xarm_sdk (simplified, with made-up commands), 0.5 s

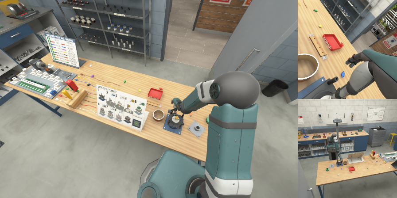R 459 299 159, 0 0 -100, 82 58 0, 84, tips 15 -3 125, 24 95 126, 6 97 125. Base. Head 35 56. Camera -2 214 915, 46 32 -83, 57 -82 0
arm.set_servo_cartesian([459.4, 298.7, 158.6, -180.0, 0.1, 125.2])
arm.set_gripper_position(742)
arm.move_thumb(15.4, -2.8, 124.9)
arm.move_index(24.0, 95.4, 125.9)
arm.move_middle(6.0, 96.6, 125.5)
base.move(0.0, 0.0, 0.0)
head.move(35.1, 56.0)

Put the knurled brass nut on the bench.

arm.set_servo_cartesian([442.1, 279.8, 159.8, -180.0, 0.2, 124.6])
arm.set_gripper_position(398)
arm.move_thumb(15.4, 16.7, 124.8)
arm.move_index(24.0, 75.4, 125.8)
arm.move_middle(6.0, 73.1, 125.5)
base.move(-0.1, 0.0, 0.0)
head.move(35.0, 55.9)
